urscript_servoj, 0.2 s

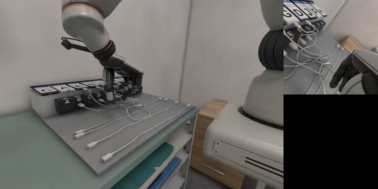R joints -39 25 111 -61 86 115, 488 164 86, -1 -7 -100, 14 -99 7, 6, tips 24 47 155, 25 87 156, 9 62 105, -14 57 94, -30 55 84. Torso joints 507. Base. Camera 123 486 254, 62 -74 -27, -76 -65 5
servoj([-0.6727, 0.4278, 1.9386, -1.0645, 1.5074, 2.0019])
rq_move(244)
set_thumb([0.024, 0.047, 0.155])
set_index([0.025, 0.087, 0.156])
set_middle([0.009, 0.062, 0.105])
set_ring([-0.014, 0.057, 0.094])
set_little([-0.030, 0.055, 0.084])
set_torso([0.507])
set_base([0.000, 0.000, 0.0000])

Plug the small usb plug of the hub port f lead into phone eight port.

servoj([-0.6361, 0.4754, 1.8756, -1.0294, 1.5841, 2.0321])
set_base([0.000, 0.000, -0.0001])
